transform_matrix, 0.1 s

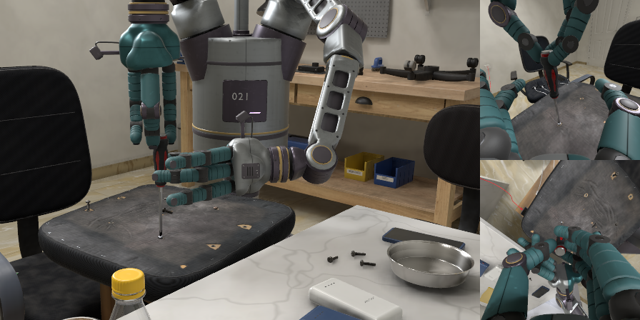R 840 -261 207, 1 1 -100, -100 -3 -1, 17, tips 0 -23 231, 37 -1 229, 0 23 234, -37 16 233. L 819 -236 126, 3 -100 -1, -100 -3 -8, 174, tips 0 103 232, 37 -164 207, 0 -100 234, -37 -164 207. Camera 2074 -178 461, -97 8 -25, 8 100 1
right matrix: 0.029 -1.000 0.012 0.840 -0.999 -0.028 0.014 -0.261 -0.014 -0.012 -1.000 0.207; gripper: 0.017; thumb: 0.000 -0.023 0.231; index: 0.037 -0.001 0.229; middle: 0.000 0.023 0.234; ring: -0.037 0.016 0.233
left matrix: -0.082 -0.996 0.031 0.819 -0.015 -0.030 -0.999 -0.236 0.997 -0.082 -0.012 0.126; gripper: 0.174; thumb: 0.000 0.103 0.232; index: 0.037 -0.164 0.207; middle: 0.000 -0.100 0.234; ring: -0.037 -0.164 0.207

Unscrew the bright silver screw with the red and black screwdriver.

right matrix: 0.034 -0.999 0.005 0.838 -0.999 -0.033 0.008 -0.262 -0.008 -0.006 -1.000 0.202; gripper: 0.002; thumb: 0.000 -0.002 0.223; index: 0.037 -0.002 0.229; middle: 0.000 0.004 0.226; ring: -0.037 0.000 0.227
left matrix: -0.056 -0.998 0.022 0.825 -0.016 -0.021 -1.000 -0.235 0.998 -0.057 -0.014 0.135; gripper: 0.159; thumb: 0.000 0.097 0.232; index: 0.037 -0.164 0.206; middle: 0.000 -0.087 0.234; ring: -0.037 -0.164 0.206
